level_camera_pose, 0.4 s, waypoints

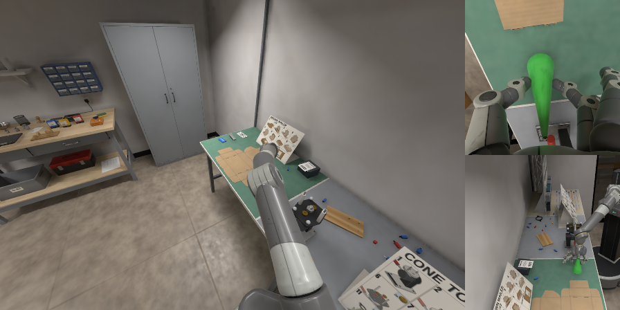R 218 802 711, 4 100 2, 94 -5 33, 35, tips 0 -32 175, 30 107 170, 0 27 177, -30 106 171. Base. Camera 904, 0 62 79, 100 0 0
R555700428504600502594495533035t500500500i500500500m500500500r500500500 B500500500

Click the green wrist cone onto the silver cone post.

R555694428504600502594496533020t500514496i500491505m500480493r500493504
